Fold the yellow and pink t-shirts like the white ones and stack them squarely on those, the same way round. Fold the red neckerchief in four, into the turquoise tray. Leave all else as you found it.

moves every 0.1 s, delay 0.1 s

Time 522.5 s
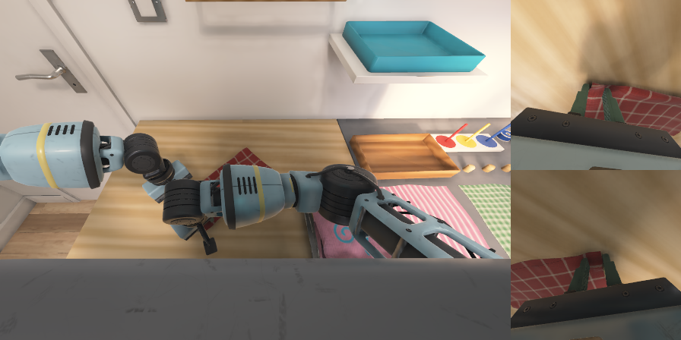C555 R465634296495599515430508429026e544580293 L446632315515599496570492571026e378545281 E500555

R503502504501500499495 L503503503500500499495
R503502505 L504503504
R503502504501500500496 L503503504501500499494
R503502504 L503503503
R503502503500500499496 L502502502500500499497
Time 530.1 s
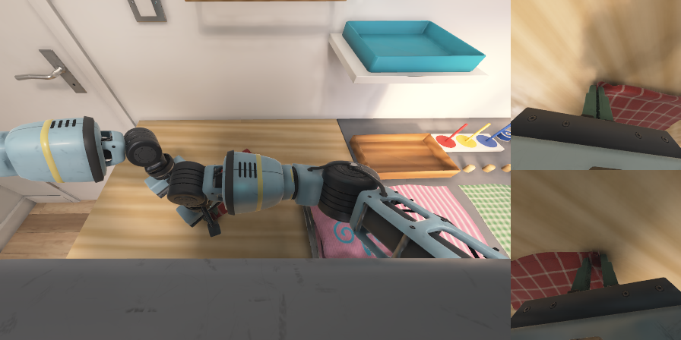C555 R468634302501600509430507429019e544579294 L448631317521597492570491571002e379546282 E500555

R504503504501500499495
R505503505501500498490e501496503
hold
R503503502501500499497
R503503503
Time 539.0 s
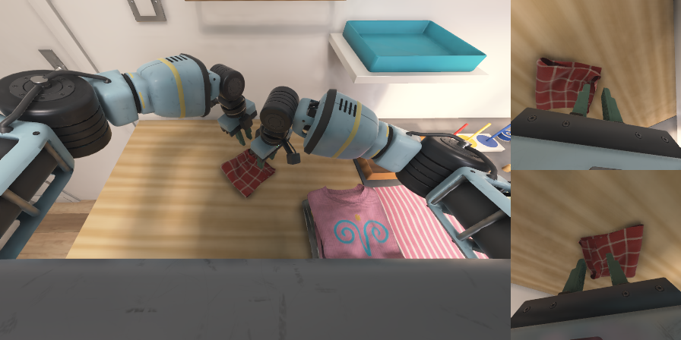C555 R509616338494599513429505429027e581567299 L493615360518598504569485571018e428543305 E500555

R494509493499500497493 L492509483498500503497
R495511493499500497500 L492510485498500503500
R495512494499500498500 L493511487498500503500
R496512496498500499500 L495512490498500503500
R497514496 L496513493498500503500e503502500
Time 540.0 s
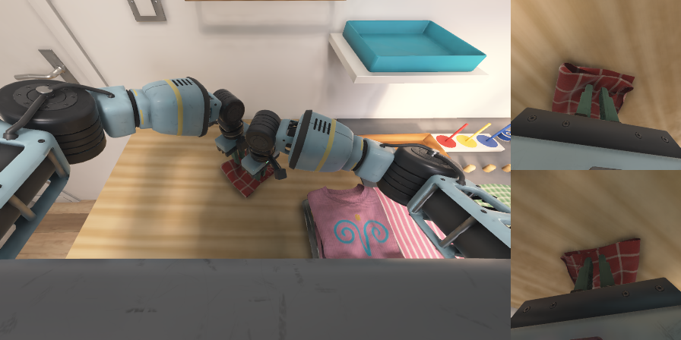C555 R505630334498600507430504429013e576574297 L488629351507600497570497571015e430548305 E500555

R513504513 L513503513499500501500
R515501515 L515501515
R514500515 L514502514
R511501512 L511502511
R507503507 L507503508
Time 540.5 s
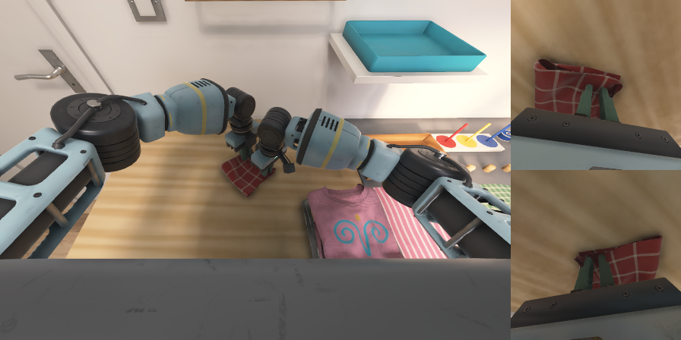C555 R512632341497600506430502429013e579573297 L495631357506600496570499571014e443553304 E500555

R504505504 L504504505501500500497
R502505502 L502505502
hold
R500501500
hold
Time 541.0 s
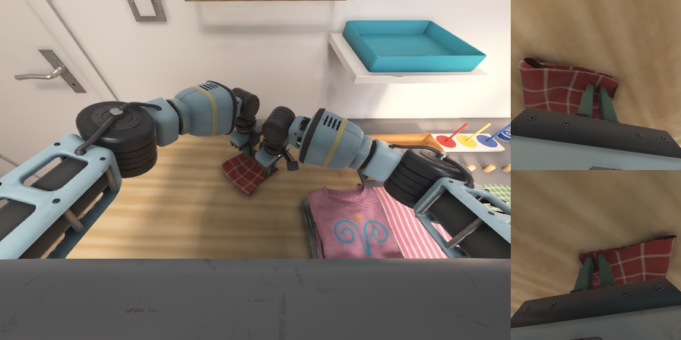C555 R513633342497600506430502429013e580574297 L496632359506600497570498571011e446554304 E500555

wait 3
R500495500499500499500 L500496500
R499489500498500498500 L500490500500500500503
R497480500497500497500 L500480501
R496475499496500497503 L499474500500500500504
R495479498 L496472498500499500500e488478503
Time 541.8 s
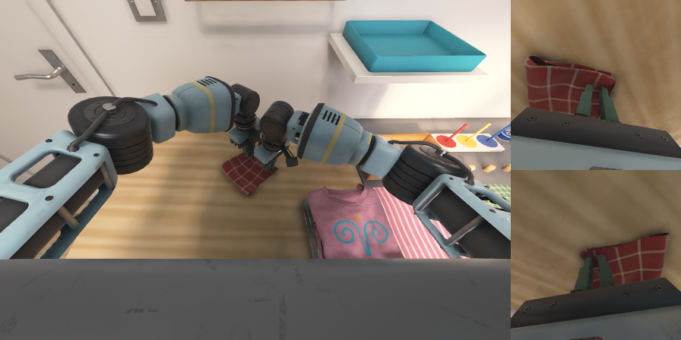C555 R513627342500600503430502429013e577570299 L496626359506600497570498571016e443550305 E500555

R493487497499500498503 L490475495500498501505
R490491496 L480478492501496501500
R487493495500500499503e491493503 L472480489502494501505
R485495494 L464482485503492502500
R484494494501500500504 L460483482503491502506
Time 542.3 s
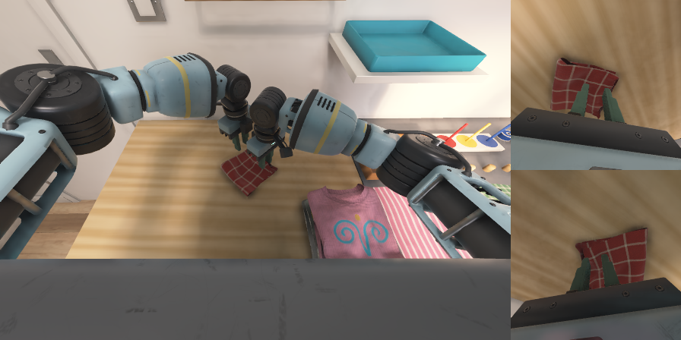C555 R508621340502600501430502429022e572567301 L486614355504600500565497576026e426538305 E500555

R484496493 L457486480503490502500e452478488
R484496493500500500503 L456486479503489502505e453478484
R484497493500500500500 L456487478503489501500e454482481
R484498493 L457487478503489501504e456484478
R486500494 L461488478502490500500e460488477
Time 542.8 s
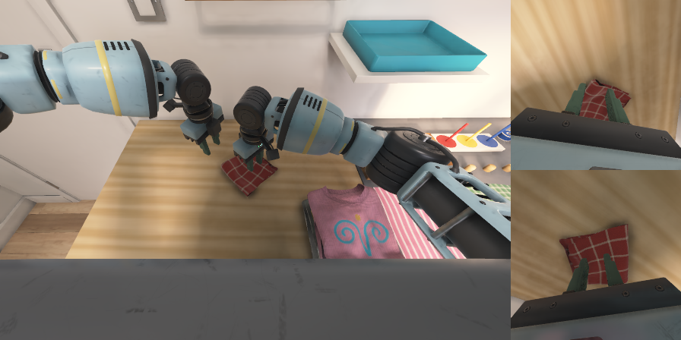C555 R500619337502600502430503429029e567566301 L465606345501600507550494586037e405529298 E500555

R487500495500500500505 L465488478501491500505e463490476
R487500496 L467488477501490500500e467492476
R488502495501500499500 L468488476501490500503e469493475
R488501496 L469487476501490499500e469495471
R488502496500500500504 L470488474501490499504e470497470
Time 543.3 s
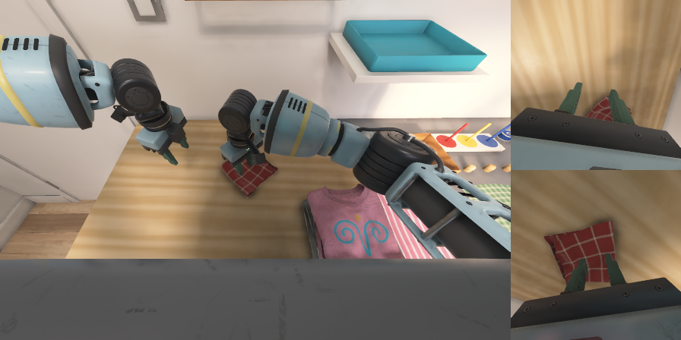C555 R492619334503600503430504429034e560566301 L444599332500599511532490594049e381523281 E500555

R488503496 L471490473501490499500e469500467
R489504496 L471490472501490499503e471501465
R489504497 L471490471501489499500
R489504497501500499504 L472490470501489499503
R489504497 L475492471500490499500
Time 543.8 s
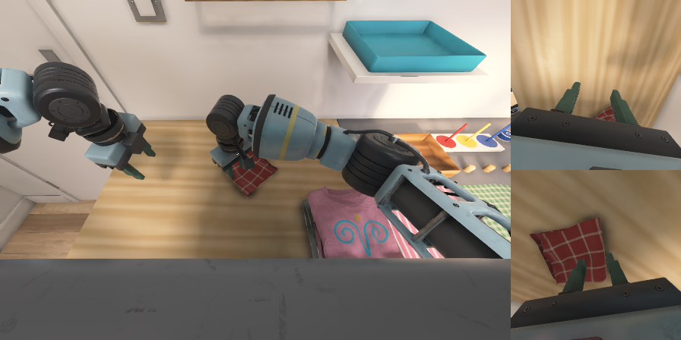C555 R486621332503600503430504429038e555567301 L429594319500599513514487598056e368524266 E500555

R491505498 L479494475500491499500
R495504499 L486496483500494499500
R497503500 L491498490500496499500
L496499495
hold
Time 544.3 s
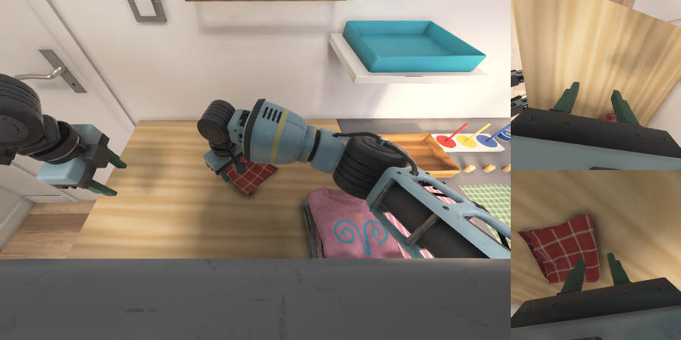C555 R482623331504600504430505429042e551568300 L420591307500599514500486599059e360529251 E500555

hold
hold
R501502500500501500500
R502504501501502499497
R503508503502503499500
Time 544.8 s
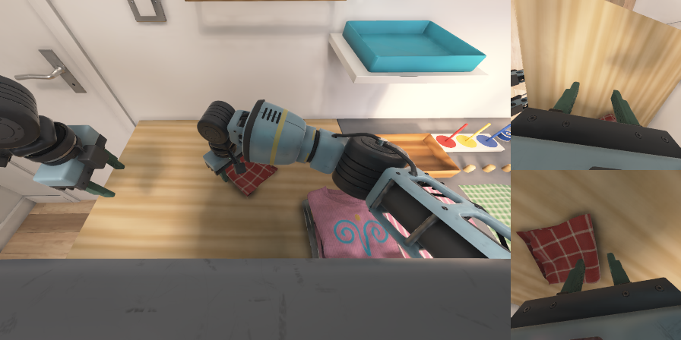C555 R483624332504600504429506430039e551568300 L419591307500599514500486599059e359529250 E500555

R504511504502504499500
R504514504501504499500
R502516503501503499500
R501516501
R500514500
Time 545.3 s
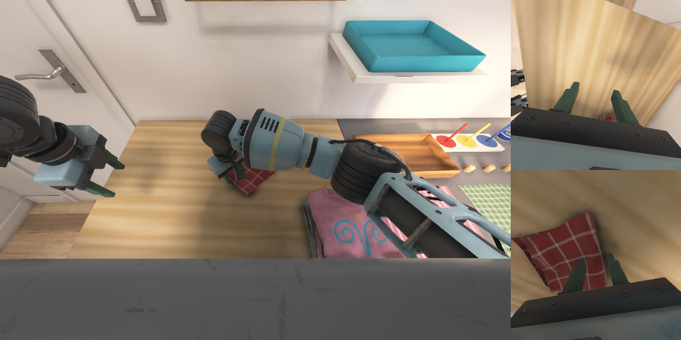C555 R484631333506600506425509434039e551571299 L419591307500599514500486599059e359529250 E500555

R500510500
R500506500
hold
R500502500
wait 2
R501502501500500500495
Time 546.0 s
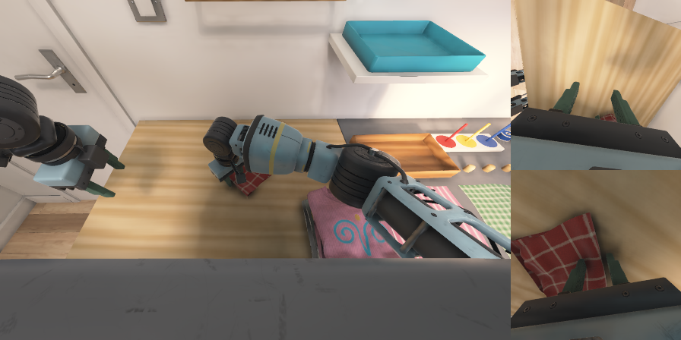C555 R484634333506600506425509434038e550573298 L419591307500599514500486599059e359529250 E500555

R501502502500500499490
R502502502501501499500
R504501503501501499494
R504502504501500499500
R503501504501500499496
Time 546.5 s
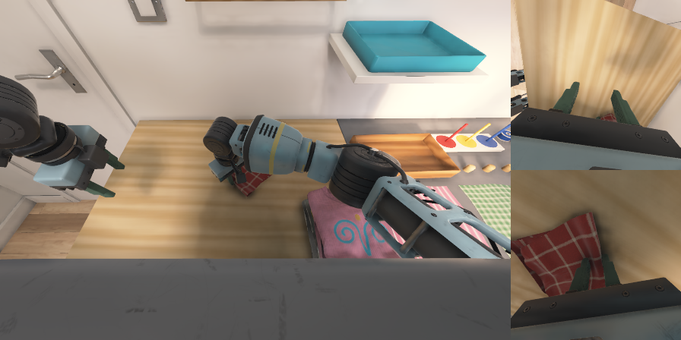C555 R484634334507600506425509434023e550573298 L419591307500599514500486599059e359529250 E500555

R503501504502500499500
R503501503501500499494
R503501503501500499500
R503501503501500499496
R503501503501500499500
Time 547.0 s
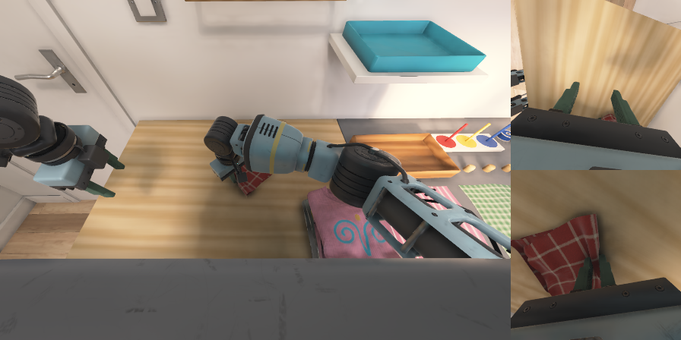C555 R486634335508599508425511435012e551572298 L419591307500599514500486599059e359529250 E500555

R502501502501500499496
R502501502501500499500
R502501502501500499495
R503501503501500499495
R503502503501500499495
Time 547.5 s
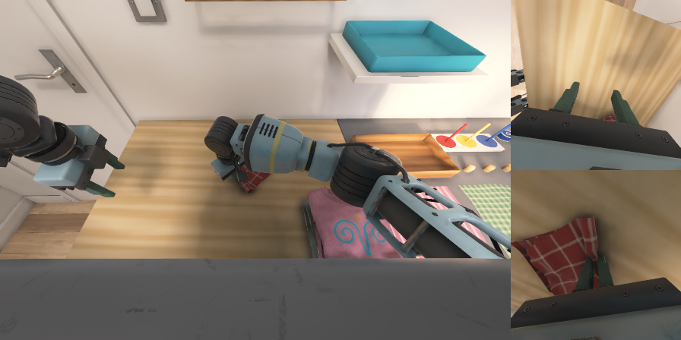C555 R487634336510599509425513435010e551572298 L419591307500599514500486599059e359529250 E500555

hold
R501502501500500500500
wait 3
R501498501
R502493502501500499500
R502485503
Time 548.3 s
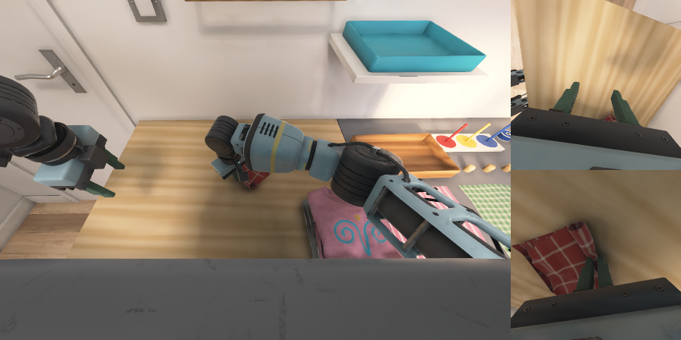C555 R487632336510599510425514435008e551571299 L419591307500599514500486599059e359529250 E500555

R503478503501500499500e504486506
R505472504502500498500
R507470507502500498500
R509469509502499498500
R511470511501498497500
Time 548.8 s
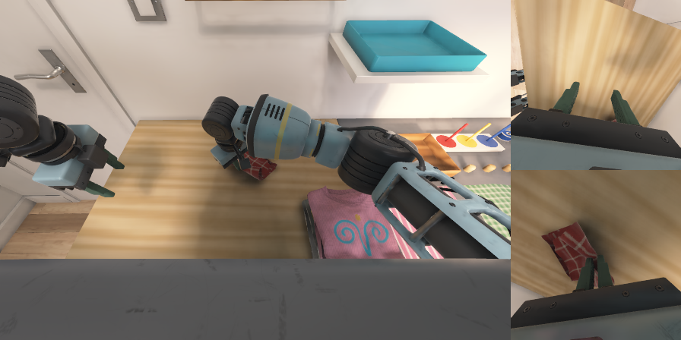C555 R490618340513598514426519435008e554563302 L419591307500599514500486599059e359529250 E500555

R511471511501497497500
R511470511502497497500
R510469509502497497500
R509469507502497497500
R508472506501497498500
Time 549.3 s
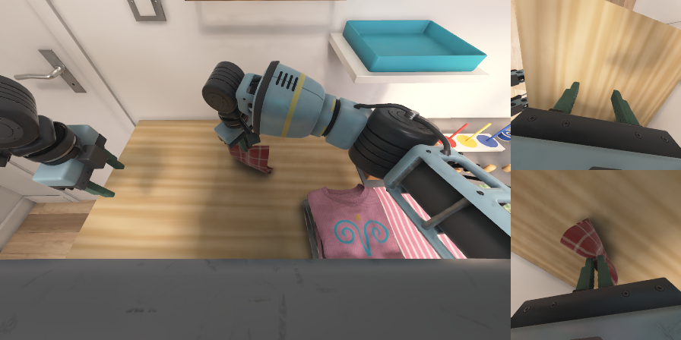C555 R496601345518597518431525432008e556554304 L419591307500599514500486599059e359529250 E500555

R506476505501497498500e503482502
R504483503501497498500
R502489502
R501496501
hold
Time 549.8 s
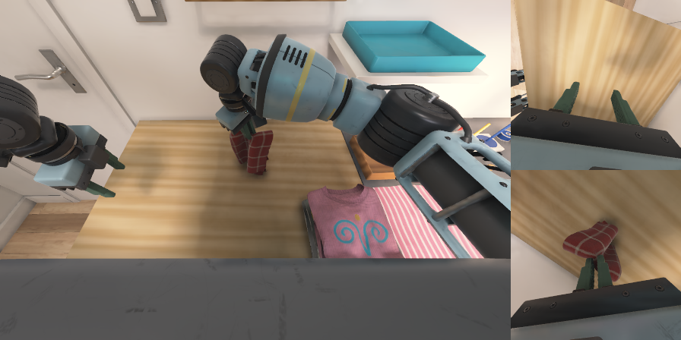C555 R498593347519596519434527430008e557549305 L419591307500599514500486599059e359529250 E500555

hold
hold
hold
hold
hold
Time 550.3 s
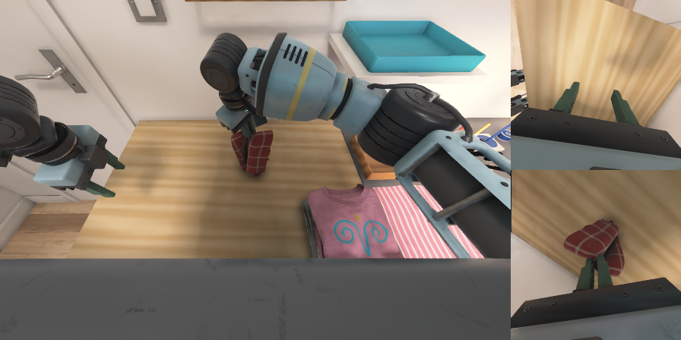C555 R498593347519596519434527430008e557549305 L419591307500599514500486599059e359529250 E500555

hold
hold
hold
hold
hold
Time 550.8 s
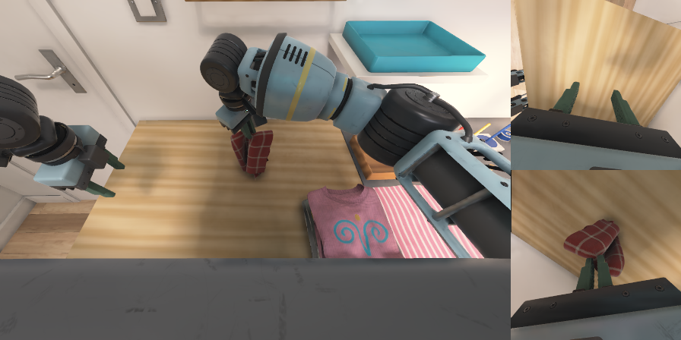C555 R498593347519596519434527430008e557549305 L419591307500599514500486599059e359529250 E500555

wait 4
R500499501500498500500
R498498503501497500500
R497496505502494500500
R495495507503492500500
R494494509503489500500
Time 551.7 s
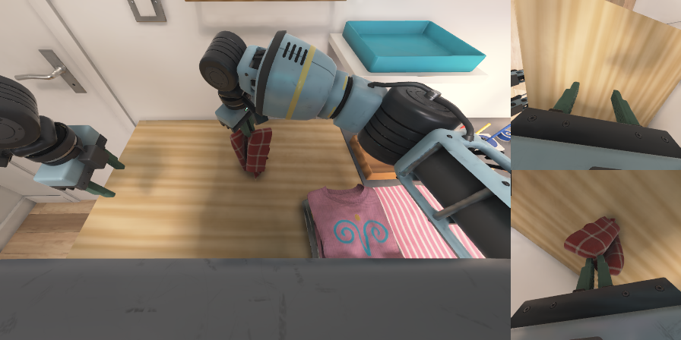C555 R497592349517596523440529425008e557547305 L419591307500599514500486599059e359529250 E500555

R493494510504488500500
R493495509504488501500
R493496508503487500500
R493498507502487500500
R493499505502487500500
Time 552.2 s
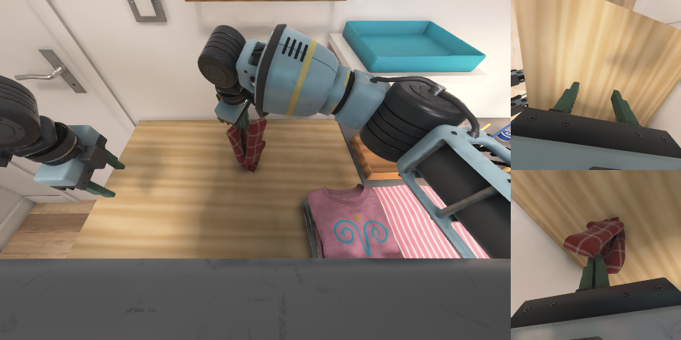C555 R493590353512594531457533416002e557546305 L419591307500599514500486599059e359529250 E500555

R494500504502486500500
R493501504501485499500
R493502504501485499500
R493502503501486499500
R494503503502487499500
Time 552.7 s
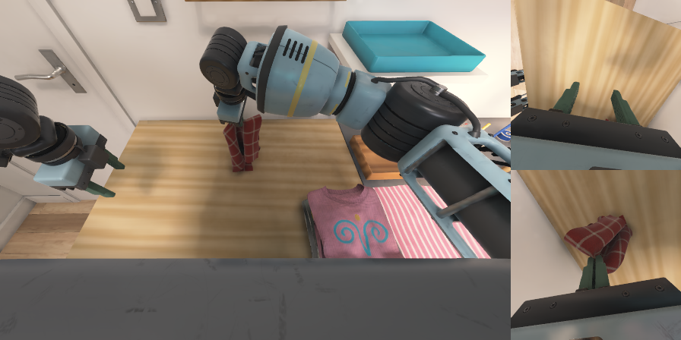C555 R489590355503593536484536408002e558546305 L419591307500599514500486599059e359529250 E500555

R494504501502489499500
R495506497502492499500
R496509491502494498500
R497515484502496498500e506505500
R497519478502497499500e507507500
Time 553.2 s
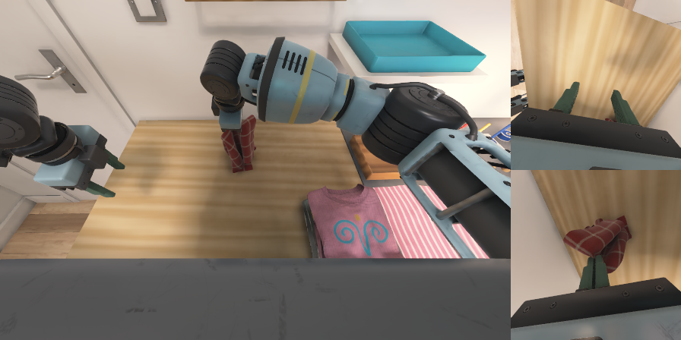C555 R487595352500592539499539408002e559548305 L419591307500599514500486599059e359529250 E500555

R499520476
R500519477
R500519479500500500500
R500518479
R500518480
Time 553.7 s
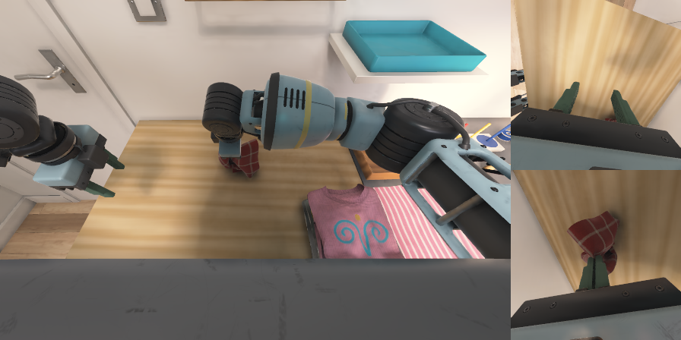C555 R486605340500591540500540409002e562554304 L419591307500599514500486599059e359529250 E500555

R500518480
R501519480
R501519481
R500521481499500499500
R500521482497500499500
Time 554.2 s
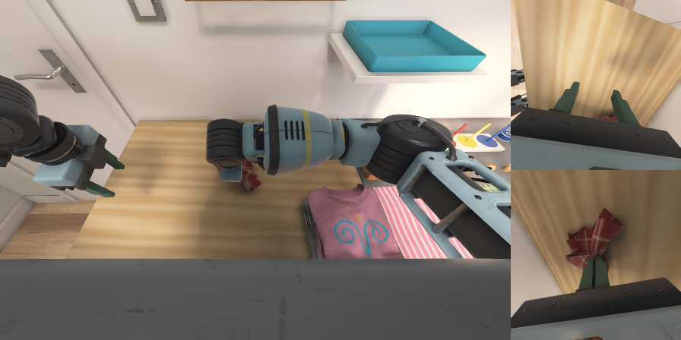C555 R487615329500592540500540408002e563561303 L419591307500599514500486599059e359529250 E500555

R500521482496500500500
R500520482496500500500e500510497
R500520481495500500500e500509497
R499518480493500500500
R500517478492500500500
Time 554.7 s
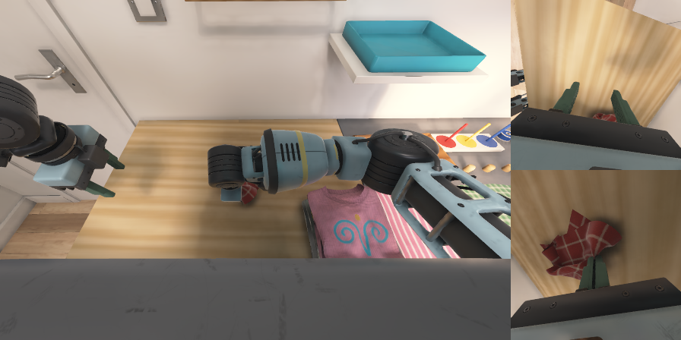C555 R487626319500595531500531405002e563567301 L419591307500599514500486599059e359529250 E500555

R500514477491500500500
R501510478491500500500
R500506481493500500500
R500504486495500500500
R500503491497500500500
